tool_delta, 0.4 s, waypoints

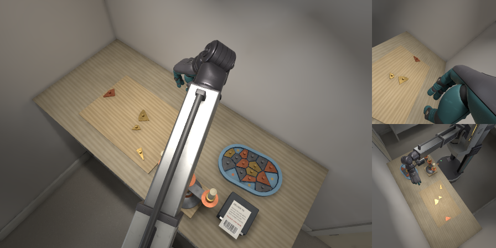R -2 610 495, 0 100 1, -71 0 70, 20, tips 15 30 122, 24 65 123, 7 66 123, -8 31 78, -18 32 71. Base. Camera 971, 1 87 49, 100 -1 0

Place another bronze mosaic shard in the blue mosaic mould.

R501500500500500500501t500500500m500500500r500500500l500500501 B468585502
